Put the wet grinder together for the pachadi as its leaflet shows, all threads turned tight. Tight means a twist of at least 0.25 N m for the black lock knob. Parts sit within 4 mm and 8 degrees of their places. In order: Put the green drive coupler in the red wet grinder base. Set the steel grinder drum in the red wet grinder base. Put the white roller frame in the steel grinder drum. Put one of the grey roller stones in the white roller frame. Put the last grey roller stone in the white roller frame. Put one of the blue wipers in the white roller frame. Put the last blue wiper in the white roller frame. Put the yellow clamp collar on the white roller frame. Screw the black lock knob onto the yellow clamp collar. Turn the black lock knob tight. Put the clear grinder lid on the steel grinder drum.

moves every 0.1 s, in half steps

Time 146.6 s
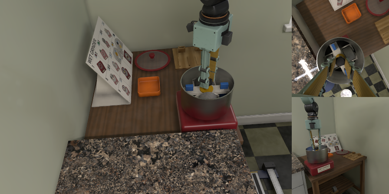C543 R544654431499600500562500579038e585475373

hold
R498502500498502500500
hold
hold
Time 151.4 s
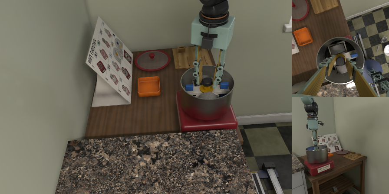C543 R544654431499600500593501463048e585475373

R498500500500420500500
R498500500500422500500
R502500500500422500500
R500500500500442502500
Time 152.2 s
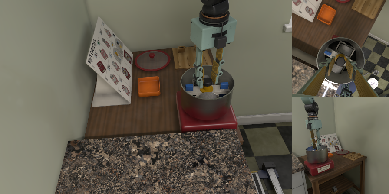C543 R544654431499600500594501534049e586475373

hold
hold
hold
R498500500500522500500
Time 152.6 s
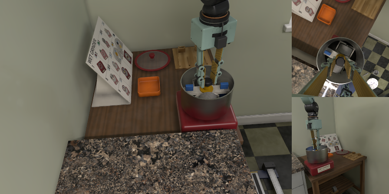C543 R544654431499600500594501534038e586475373

R498500500500554498500
R498500500500576498500
R498500500500582500500
R500500500500580500500
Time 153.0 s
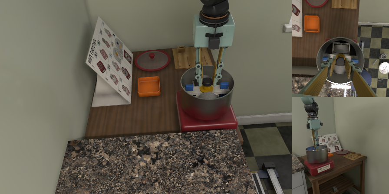C543 R544654431499600500599501485038e586475373

R498500500500580498500
R498500500500580498500
R498500500498580500500
R500500500498580500500
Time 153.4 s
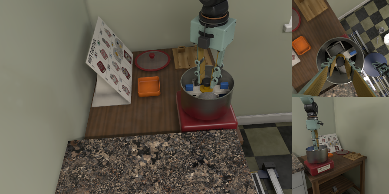C543 R544654431500600500573501431038e585475373

R500500500498580500500
R500500500500580498500
R500500500500580498500
R498500498498580498500
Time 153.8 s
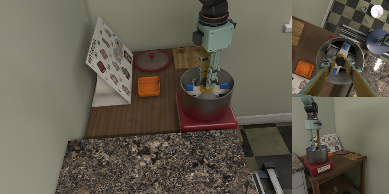C543 R544654431500600501520500402038e585475373

R500500498498580500500
R500500500498578500500
R500500500498578500500
R500500500498580500500
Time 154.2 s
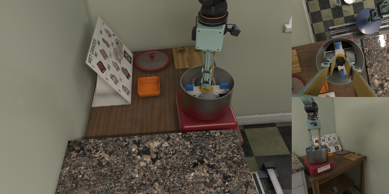C543 R544654431501600500461500408038e585475373

R500500498498580500500
R500500498498580500500
R500500498498582500500
R500500498498582500500
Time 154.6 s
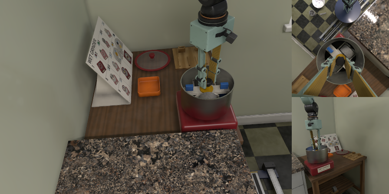C543 R544654431501600500415500447038e585475373

R500500498498582500500
R500500498498584500500
R500500498500584500500
R500500498500582500500
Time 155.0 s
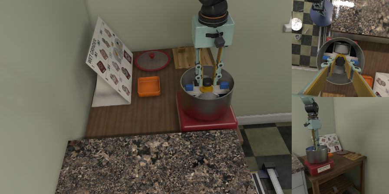C543 R544654431500600499400500508038e585475373

R500500498498582500500
R500500498498584500500
R500500498500582500500
R498500498500580500500
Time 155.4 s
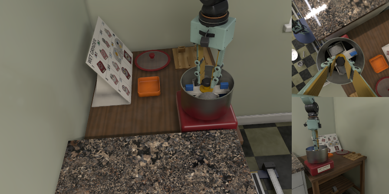C543 R544654431500600499424500565038e585475373

R498500498498580500500
R498500498498580500500
R498500498498580500500
R498500498498578500500
